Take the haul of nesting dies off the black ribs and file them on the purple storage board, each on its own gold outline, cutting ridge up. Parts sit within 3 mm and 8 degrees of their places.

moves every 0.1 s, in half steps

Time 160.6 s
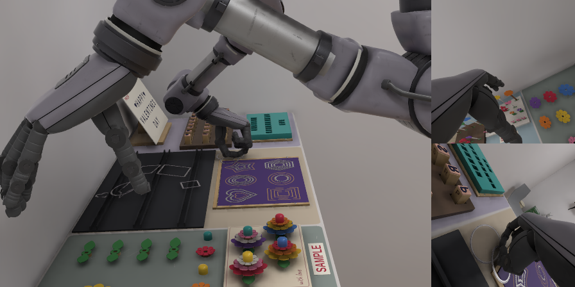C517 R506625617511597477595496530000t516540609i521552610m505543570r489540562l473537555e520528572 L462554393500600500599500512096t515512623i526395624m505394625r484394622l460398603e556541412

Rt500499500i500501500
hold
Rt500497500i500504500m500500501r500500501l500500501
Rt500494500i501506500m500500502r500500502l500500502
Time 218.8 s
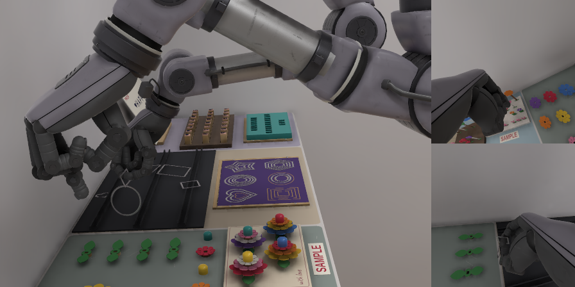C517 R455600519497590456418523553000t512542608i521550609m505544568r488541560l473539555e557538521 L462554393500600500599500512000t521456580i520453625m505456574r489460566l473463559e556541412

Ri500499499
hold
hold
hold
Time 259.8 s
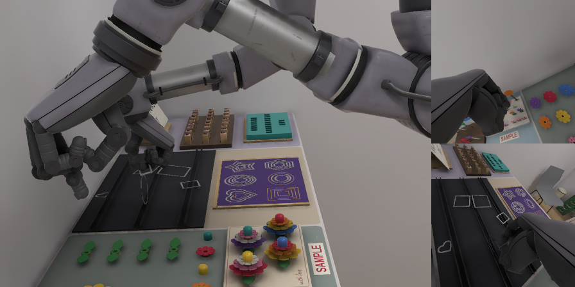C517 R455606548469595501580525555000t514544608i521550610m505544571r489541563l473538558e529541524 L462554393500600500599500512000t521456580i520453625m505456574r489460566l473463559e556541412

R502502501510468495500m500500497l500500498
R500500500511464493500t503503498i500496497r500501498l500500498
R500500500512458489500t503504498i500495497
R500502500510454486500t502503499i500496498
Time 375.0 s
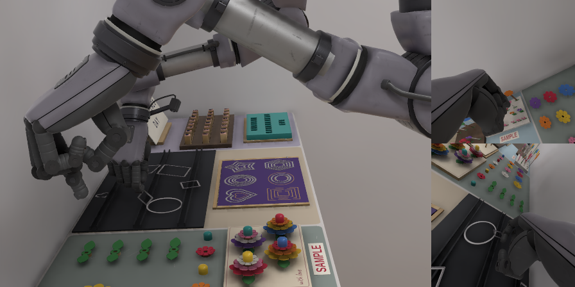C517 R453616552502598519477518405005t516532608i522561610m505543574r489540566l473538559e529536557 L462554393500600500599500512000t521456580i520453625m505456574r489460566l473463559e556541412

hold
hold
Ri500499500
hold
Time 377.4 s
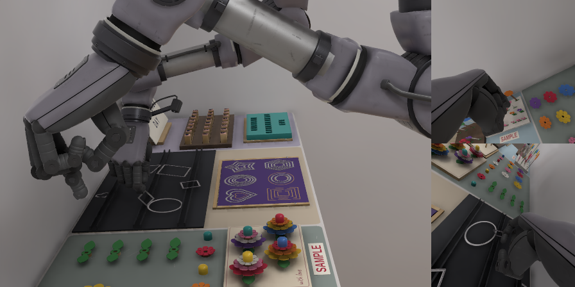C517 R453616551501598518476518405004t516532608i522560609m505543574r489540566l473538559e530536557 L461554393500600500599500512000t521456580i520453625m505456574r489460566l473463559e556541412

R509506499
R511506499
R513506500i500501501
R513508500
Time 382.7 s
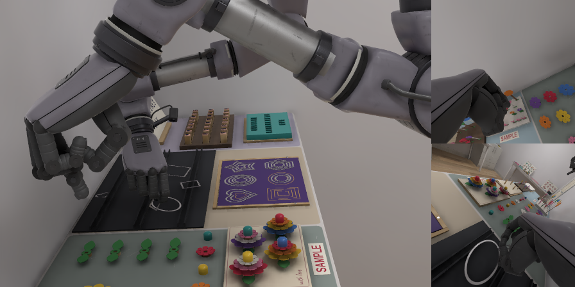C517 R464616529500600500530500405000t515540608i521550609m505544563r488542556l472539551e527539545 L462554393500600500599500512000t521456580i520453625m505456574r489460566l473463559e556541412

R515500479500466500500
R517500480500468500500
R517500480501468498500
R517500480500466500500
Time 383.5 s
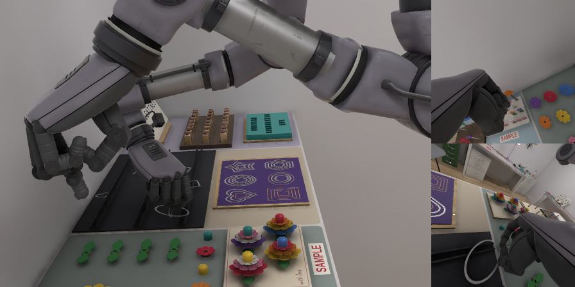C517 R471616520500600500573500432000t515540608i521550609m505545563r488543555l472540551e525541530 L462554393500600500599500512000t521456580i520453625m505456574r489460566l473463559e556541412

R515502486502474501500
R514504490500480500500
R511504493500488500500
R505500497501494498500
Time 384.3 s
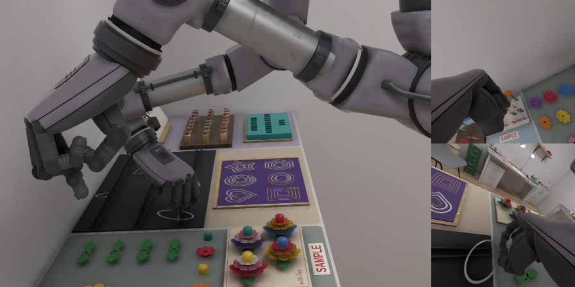C517 R475617518501600500584500445000t515540608i521550609m505545563r488543555l472540551e525541524 L462554393500600500599500512000t521456580i520453625m505456574r489460566l473463559e556541412

hold
hold
hold
hold
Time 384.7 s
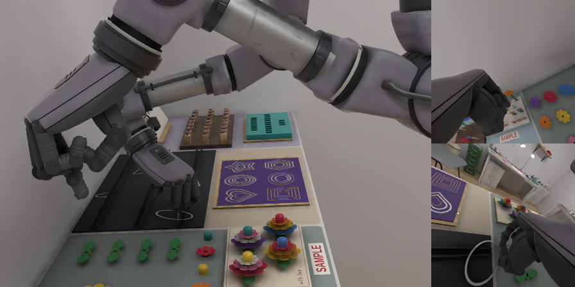C517 R474617518500600500583500445000t515540608i521550609m505545563r488543555l472540551e525541524 L462554393500600500599500512000t521456580i520453625m505456574r489460566l473463559e556541412

hold
hold
hold
hold
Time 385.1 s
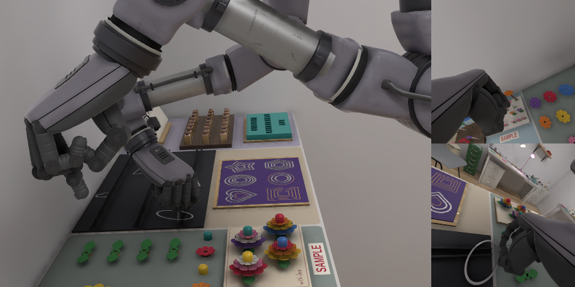C517 R474617518500600500583500445000t515540608i521550609m505545563r488543555l472540551e525541524 L462554393500600500599500512000t521456580i520453625m505456574r489460566l473463559e556541412

hold
hold
hold
hold
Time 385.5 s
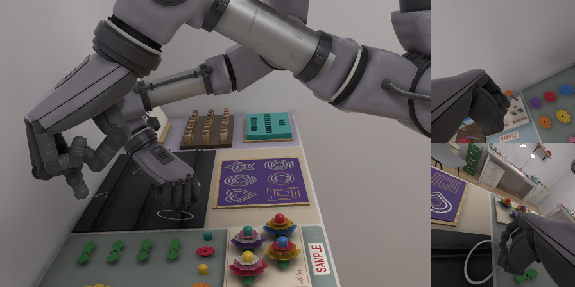C517 R474617518500600500583500445000t515540608i521550609m505545563r488543555l472540551e525541524 L462554393500600500599500512000t521456580i520453625m505456574r489460566l473463559e556541412

Rt503504498
hold
hold
hold
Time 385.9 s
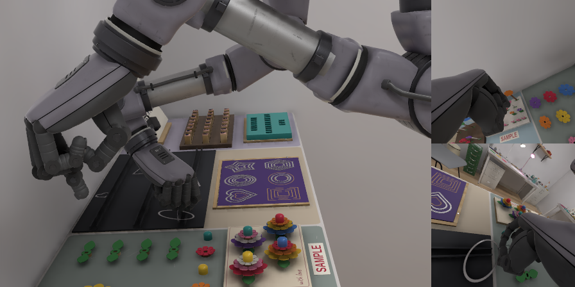C517 R474617518500600500583500445000t516540608i521550609m505545563r488543555l472540551e525541524 L462554393500600500599500512000t521456580i520453625m505456574r489460566l473463559e556541412

hold
hold
hold
hold
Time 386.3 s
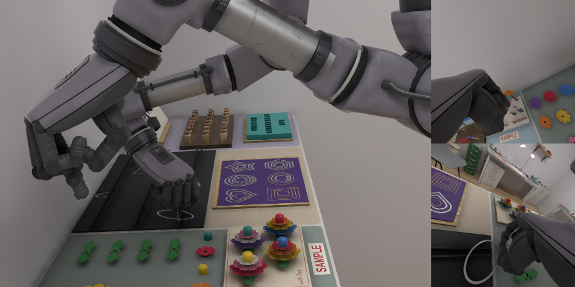C517 R474617518500600500583500445000t516540608i521550609m505545563r488543555l472540551e525541524 L462554393500600500599500512000t521456580i520453625m505456574r489460566l473463559e556541412

hold
hold
hold
hold
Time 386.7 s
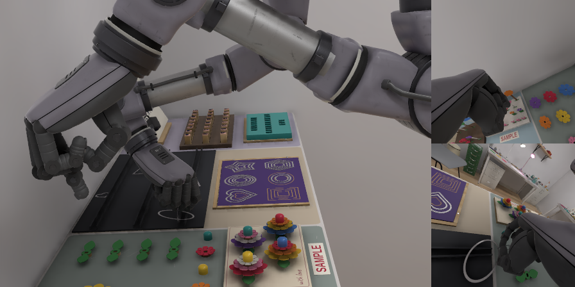C517 R474617518500600500583500445000t516540608i521550609m505545563r488543555l472540551e525541524 L462554393500600500599500512000t521456580i520453625m505456574r489460566l473463559e556541412

hold
hold
hold
hold
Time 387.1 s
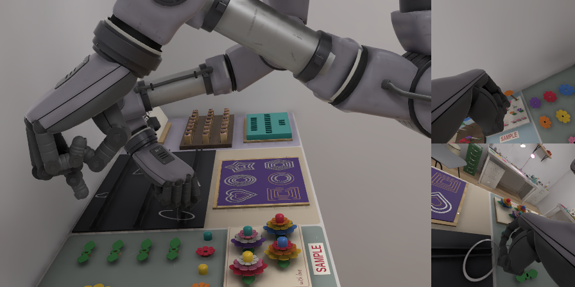C517 R474617518500600500583500445000t516540608i521550609m505545563r488543555l472540551e525541524 L462554393500600500599500512000t521456580i520453625m505456574r489460566l473463559e556541412

hold
hold
hold
R501504498507502498500
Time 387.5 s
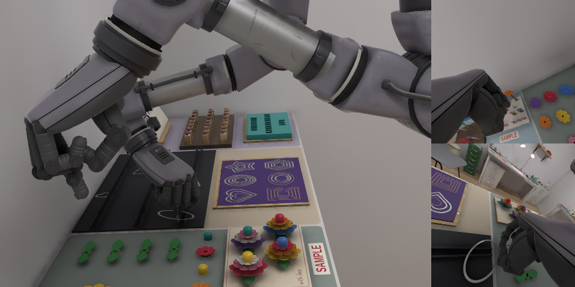C517 R474617518500600500583500445000t516540608i521550609m505545563r488543555l472540551e525541524 L462554393500600500599500512000t521456580i520453625m505456574r489460566l473463559e556541412

R499506496514504496500
R499508496519504493500
R499512498524506491500
R499514496524506489500
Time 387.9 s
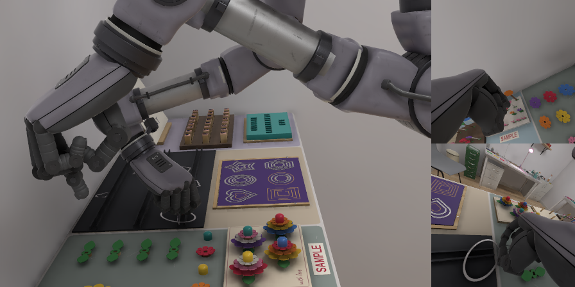C517 R475619518506599514581503442000t516540608i521550609m505545563r488543555l472540551e522540519 L462554393500600500599500512000t521456580i520453625m505456574r489460566l473463559e556541412

R499512496524506491500
R498508499519506493500
R499504504512504495500
R500502506
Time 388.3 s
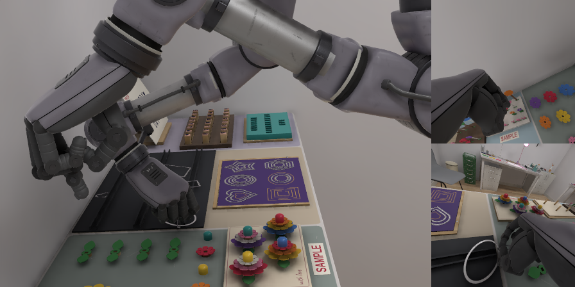C517 R475621518513595527579507439000t516540608i521550609m505545563r488543555l472540551e517538516 L462554393500600500599500512000t521456580i520453625m505456574r489460566l473463559e556541412

R501502504
hold
hold
hold
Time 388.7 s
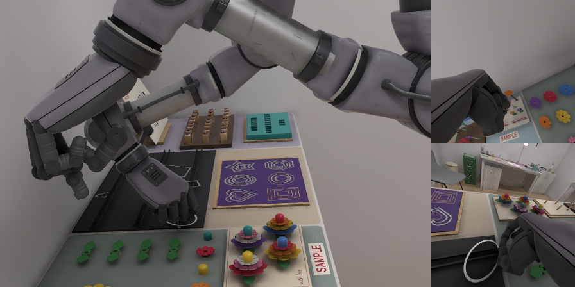C517 R475621518513595527579507439000t516540608i521550609m505545563r488543555l472540551e517538516 L462554393500600500599500512000t521456580i520453625m505456574r489460566l473463559e556541412

Rt501503499i500497499
Rt500501500i500499500
Rt500499500i500501500
hold
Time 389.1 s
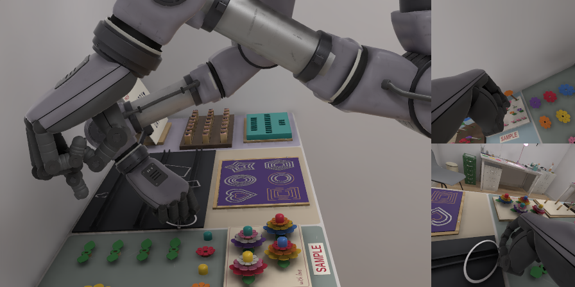C517 R475621518513595527579507439000t515539608i521551610m505545563r488543555l472540551e517538516 L462554393500600500599500512000t521456580i520453625m505456574r489460566l473463559e556541412

Rt500499499i500501499
Rt500499500
Rt500496500i500503500
Rt501492500i501509500m500499504r500499503l500499503
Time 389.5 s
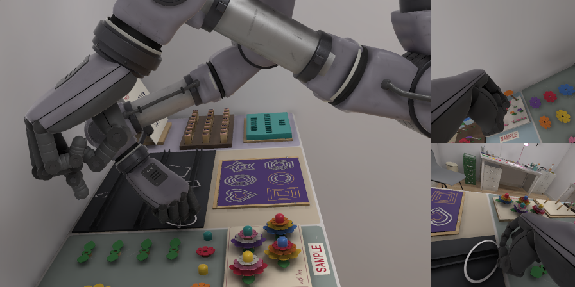C517 R475621519513595527579507439000t515537608i521552609m505545563r488543555l472540551e517538516 L462554393500600500599500512000t521456580i520453625m505456574r489460566l473463559e556541412

Rt501494500m500499506r500499505l500499504
Rt500497500m500500506r500500506l500499504
Rt499501501i500502501m500500506r500499506l500499505
R500496500500498500500m500500505r500499505
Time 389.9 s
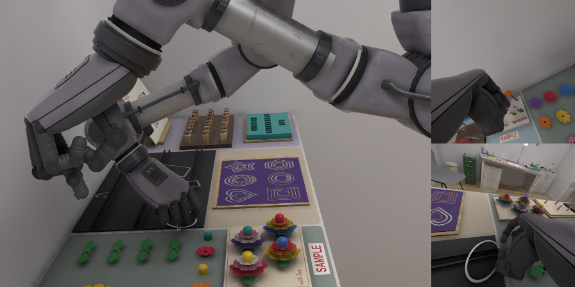C517 R475621519513595527579507439006t516531608i522561609m505544570r488541562l473538556e517538516 L462554393500600500599500512000t521456580i520453625m505456574r489460566l473463559e556541412

R501490498499496502500m500500504r500499504l500499503
R501484496496492505500r500499502
R500480494494486506500m500500501l500500501
R496480493491478510500
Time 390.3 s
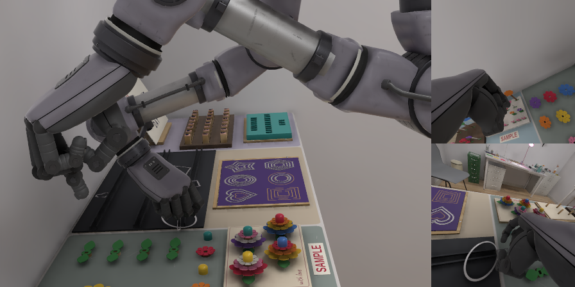C517 R475618518508596526583508445005t515533609i522561610m505544574r489540566l473538559e520539515 L462554393500600500599500512000t521456580i520453625m505456574r489460566l473463559e556541412

R492484491488474511500
R492490491486472512500
R491494489486472512500
R491498489488472513500
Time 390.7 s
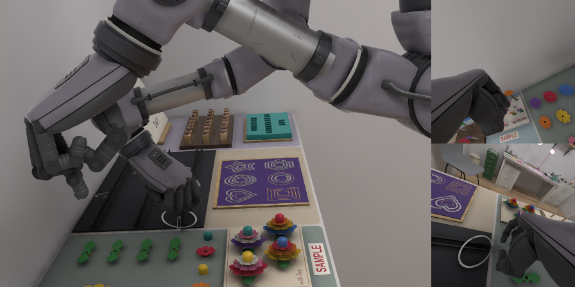C517 R472615515494599516592511462005t515533609i522561610m505544574r489540566l473538559e524539512 L462554393500600500599500512000t521456580i520453625m505456574r489460566l473463559e556541412

R491500489488472513500
R490502491488472513500
R490502491490476512500
R494504492494486506500
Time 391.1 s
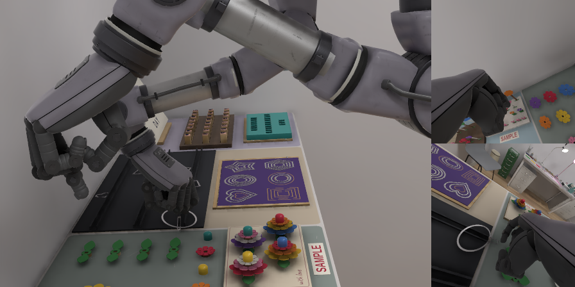C517 R470615513483598504596518480005t515533609i522561610m505544574r489540566l473538559e527539510 L462554393500600500599500512000t521456580i520453625m505456574r489460566l473463559e556541412

R497506495497494503500
R498504499
hold
R499500502500500500500
hold
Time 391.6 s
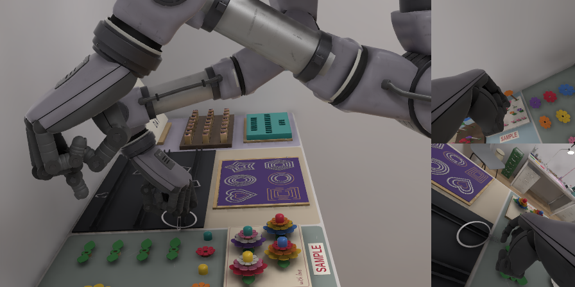C517 R469616512481598502597519482005t515533609i522561610m505544574r489540566l473538559e527539510 L462554393500600500599500512000t521456580i520453625m505456574r489460566l473463559e556541412

R500500500498502499500
R496500501491508501500
R493502502484512504500
R493504504482512503500
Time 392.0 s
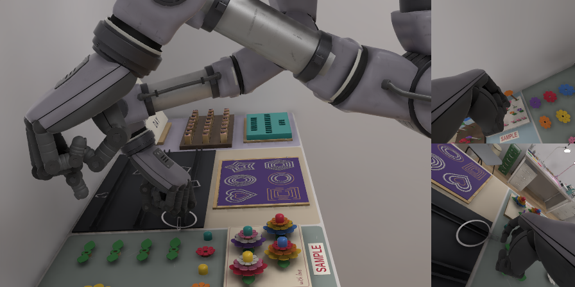C517 R468616512480598497595519476005t515533609i522561610m505544574r489540566l473538559e528540513 L462554393500600500599500512000t521456580i520453625m505456574r489460566l473463559e556541412

R495506503480512502500
R497510503480506502500
R501512504482502503500
R503508505489500503500
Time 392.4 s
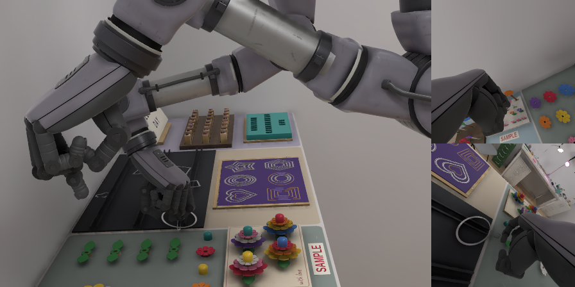C517 R467618512478596485594516469005t515533609i522561610m505544574r489540566l473538559e528541520 L462554393500600500599500512000t521456580i520453625m505456574r489460566l473463559e556541412

R502504507
R500504506
R500502506
R502502507
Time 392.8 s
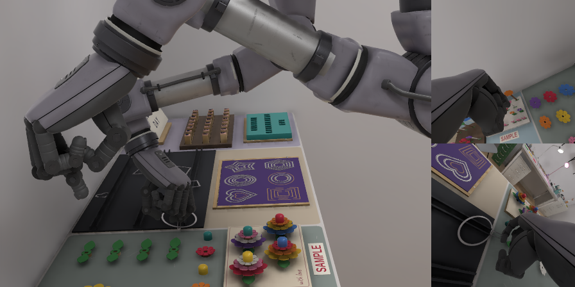C517 R468619513477596483593517469005t515533609i522561610m505544574r489540566l473538559e528541522 L462554392500600500599500512000t521456580i520453625m505456574r489460566l473463559e556541412

R503502509
R503502511
R503500511
R502500513
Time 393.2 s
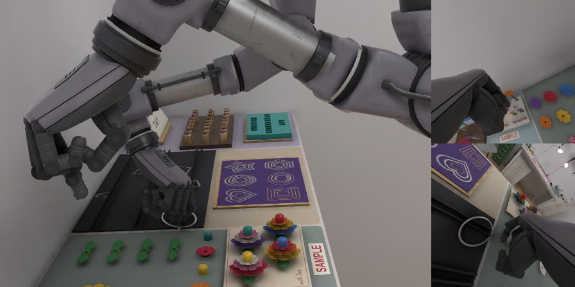C517 R468619514477596483593516468004t515533609i522561610m505544574r489540566l473538559e529541522 L462554392500600500599500512000t521456580i520453625m505456574r489460566l473463559e556541412

R502500513
hold
hold
hold
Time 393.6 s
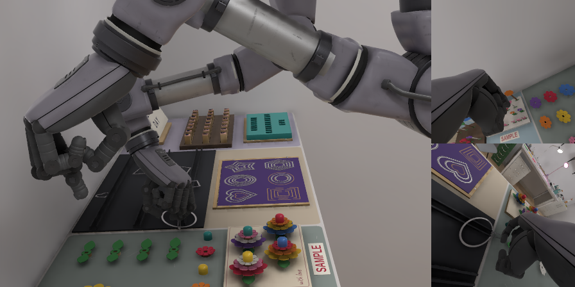C517 R468619514477596483593516468004t515533609i522560609m505544574r489540566l473538559e529541523 L462554392500600500599500512000t521456580i520453625m505456574r489460566l473463559e556541412

hold
hold
hold
hold
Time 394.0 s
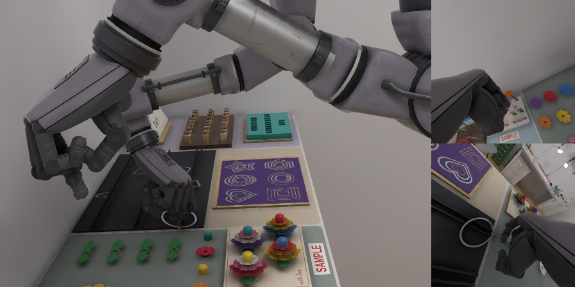C517 R468619514478596483593516468004t515533609i522560609m505544574r489540566l473538559e529541523 L462554392500600500599500512000t521456580i520453625m505456574r489460566l473463559e556541412

hold
hold
hold
hold
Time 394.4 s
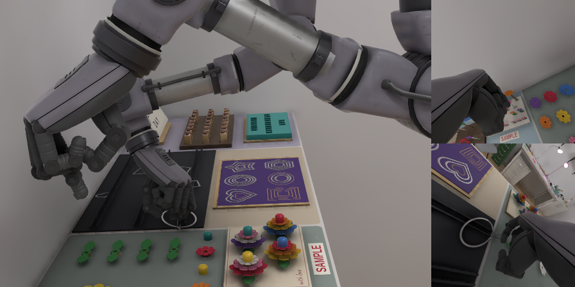C517 R468619514478596483593516468004t515533609i522560609m505544574r489540566l473538559e529541523 L462554392500600500599500512000t521456580i520453625m505456574r489460566l473463559e556541412

hold
hold
hold
Ri500502501
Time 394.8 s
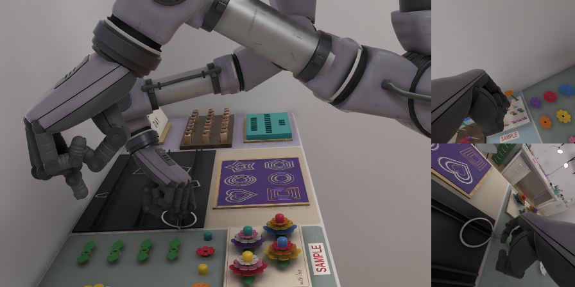C517 R468619515478596483593516468004t515533609i522560609m505544574r489540566l473538559e529541523 L462554392500600500599500512000t521456580i520453625m505456574r489460566l473463559e556541412

hold
hold
hold
R503502509
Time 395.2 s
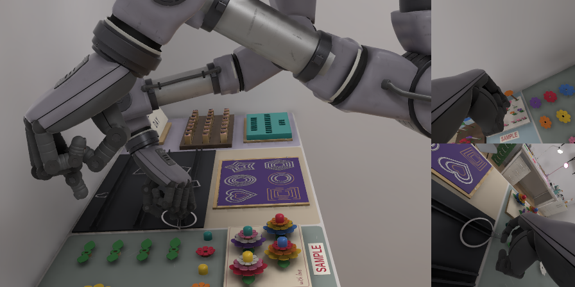C517 R468618515478596483593516468004t515533609i522560609m505544574r489540566l473538559e529541523 L462554392500600500599500512000t521456580i520453625m505456574r489460566l473463559e556541412

R503502511
R502502513
R504502516
R504502516
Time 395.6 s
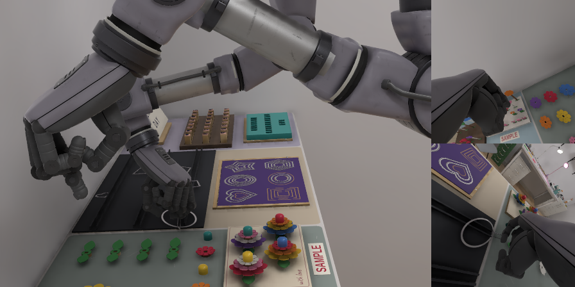C517 R468618515477596483593516468004t515533609i522561609m505544574r489540566l473538559e529541524 L462554392500600500599500512000t521456580i520453625m505456574r489460566l473463559e556541412

R505502516
hold
hold
hold
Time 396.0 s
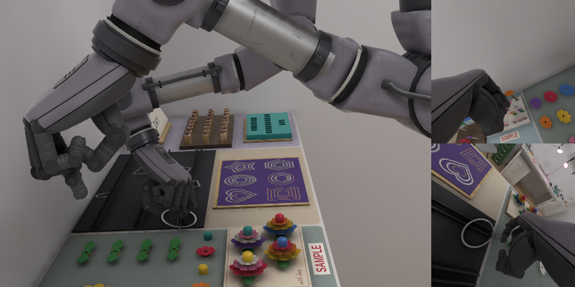C517 R468618515477596483593516468004t515533609i522561609m505544574r489540566l473538559e529541524 L462554392500600500599500512000t521456580i520453625m505456574r489460566l473463559e556541412

R504504516i500501501
R505504518
R505506518
R506506521
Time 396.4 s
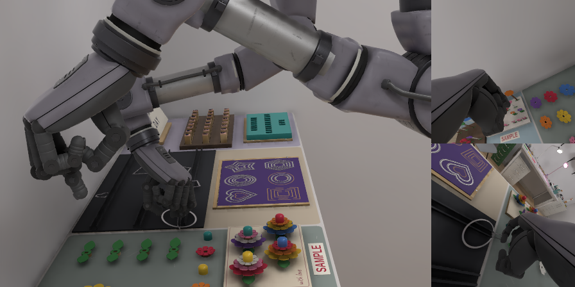C517 R468618516477596483593516468004t515533609i522560609m505544574r489540566l473538559e529541525 L462554392500600500599500512000t521456580i520453625m505456574r489460566l473463559e556541412

R506506521i500502502
R506506521
hold
hold
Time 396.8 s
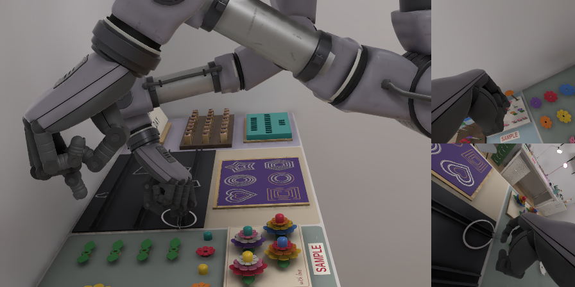C517 R468618516477596483593516467004t515533609i522560609m505544574r489540566l473538559e529541525 L462554392500600500599500512000t521456580i520453625m505456574r489460566l473463559e556541412

hold
R506508521
R506510521
R506510523
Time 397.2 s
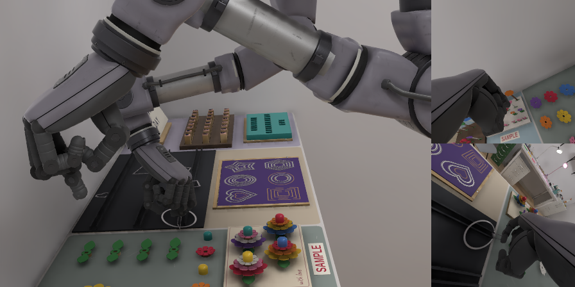C517 R468618517478596483593516467004t515533609i522560609m505544574r489540566l473538559e529541525 L462554392500600500599500512000t521456580i520453625m505456574r489460566l473463559e556541412

R508510523502498501500
R507512525i500503503
R507512525
hold
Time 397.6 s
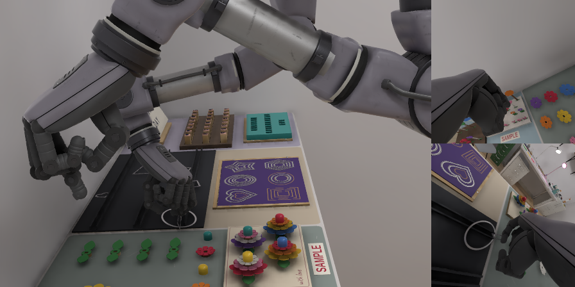C517 R468618517478596482593515467004t515533609i522560609m505544574r489540566l473538559e529541526 L462554392500600500599500512000t521456580i520453625m505456574r489460566l473463559e556541412

hold
Ri500504504
hold
Ri500505504
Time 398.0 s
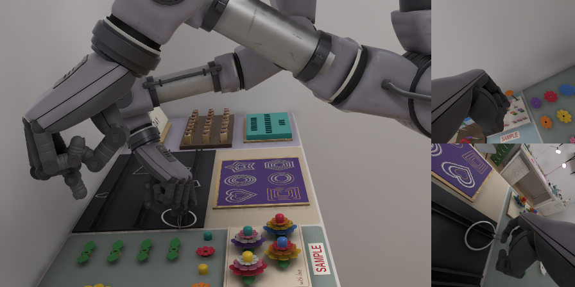C517 R468618517478596483593515467004t515533609i522559609m505544574r489540566l473538559e529541526 L462554392500600500599500512000t521456580i520453625m505456574r489460566l473463559e556541412

R508512523
R508514523
R508514523
R508514523
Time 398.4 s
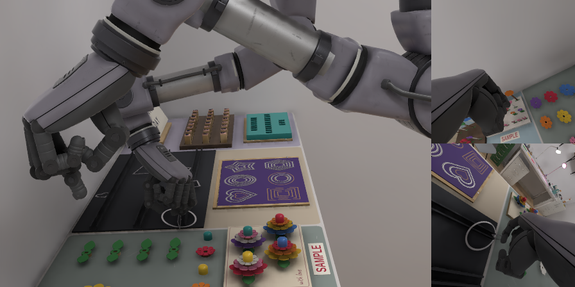C517 R468618518478596482593515467004t515533609i522560609m505544574r489540566l473538559e529541526 L461554392500600500599500512000t521456580i520453625m505456574r489460566l473463559e556541412

R508516523i500506504
R509516524
hold
hold
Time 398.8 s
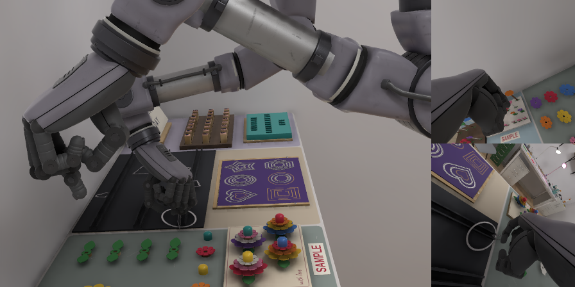C517 R468618518478596483593515467004t515533609i522559609m505544574r489540566l473538559e529541527 L461554392500600500599500512000t521456580i520453625m505456574r489460566l473463559e556541412

hold
R510516522i500507505
R510518522
R509518524
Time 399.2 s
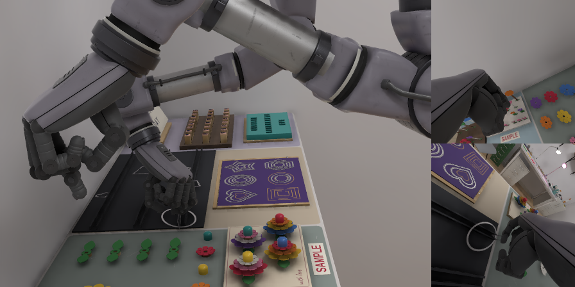C517 R468618518478596482593515467003t515533609i522559609m505544574r489540566l473538559e529541527 L461554392500600500599500512000t521456580i520453625m505456574r489460566l473463559e556541412

Ri500508505
hold
Ri501509506
hold
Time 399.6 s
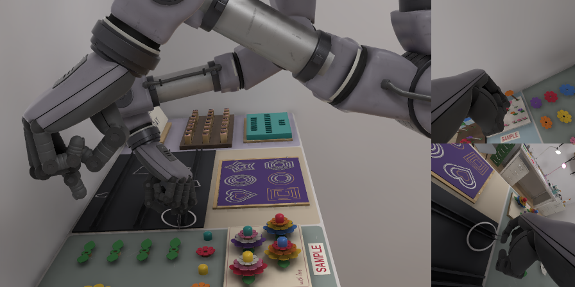C517 R468618518478596482593515467003t515533609i522559609m505544574r489540566l473538559e529541527 L461554392500600500599500512000t521456580i520453625m505456574r489460566l473463559e556541412

hold
R511520524i501510506
hold
R511522524
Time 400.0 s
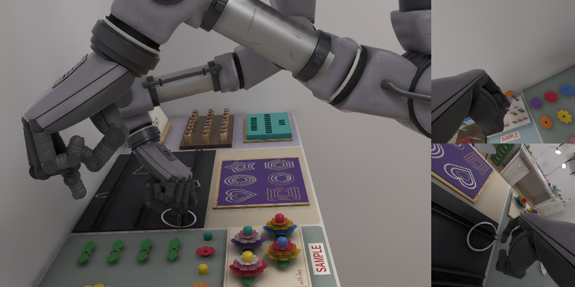C517 R468618518478596482593515467004t515533609i522559609m505544574r489540566l473538559e529541527 L461554392500600500599500512000t521456580i520453625m505456574r489460566l473463559e556541412

hold
hold
R511524526i501511507
hold
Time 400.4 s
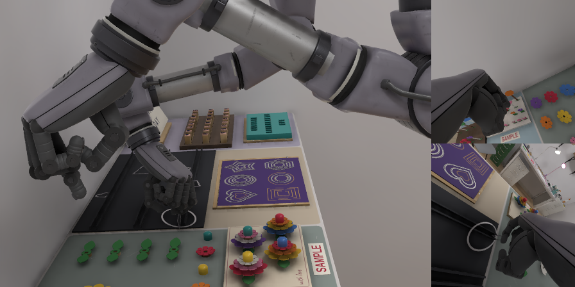C517 R468618519479596482593515467004t515533609i522559609m505544574r489540566l473538559e529541527 L461554392500600500599500512000t521456580i520453625m505456574r489460566l473463559e556541412

hold
hold
R513526527i501512507
hold
